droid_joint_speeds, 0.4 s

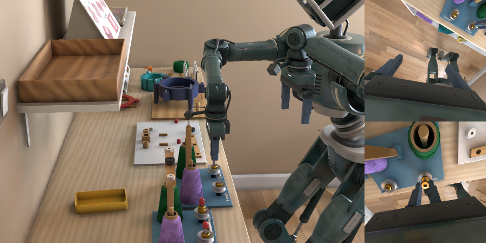R joints 93 3 -101 79 -86 81 -93, 456 55 88, 1 -1 -100, -20 -98 1, 19. L joints 127 71 -92 125 -61 109 -121, 307 286 301, 0 0 -100, 0 -100 0, 110. Torso joints 337. Base. Camera 993 1568 830, -25 -90 -36, -96 27 0

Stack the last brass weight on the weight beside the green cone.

[-0.03, -0.01, -0.02, -0.02, -0.02, -0.02, -0.01, 0.88, 0.00, 0.00, 0.00, 0.00, 0.00, 0.00, 0.00, 0.00, 0.000, 0.000, 0.000, 0.000]
